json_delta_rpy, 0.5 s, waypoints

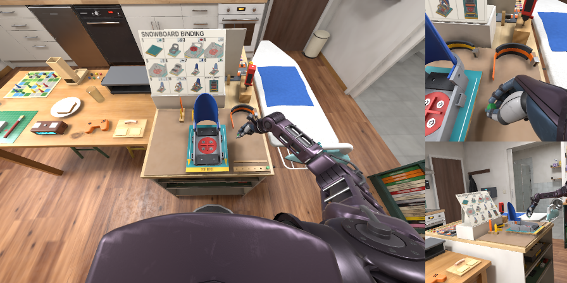R 500 -123 102, -25 58 -78, 89 -17 -41, 8, tips 12 30 105, 20 51 105, 5 51 105, -9 35 47, -18 36 43. Base. Head 2 60. Camera 118 0 695, 50 2 -87, 3 -100 0

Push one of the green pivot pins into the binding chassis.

{"arm": {"position": {"x": 46.5, "y": 31.0, "z": -1.7}, "rotation": {"roll": 28.5, "pitch": 12.7, "yaw": -10.3}, "grip": 0.00, "thumb": {"thumb_x": 1.6, "thumb_y": 14.2, "thumb_z": -4.9}, "index": {"index_x": -2.0, "index_y": -7.2, "index_z": -2.5}, "middle": {"middle_x": 0.6, "middle_y": -6.3, "middle_z": -2.8}, "ring": {"ring_x": -0.2, "ring_y": 0.2, "ring_z": -0.1}, "little": {"little_x": 0.5, "little_y": -0.5, "little_z": 0.4}}, "base": {"forward": 0.0, "left": 0.1, "turn_left": 0.0}, "head": {"pan": -0.1, "tilt": 0.0}}
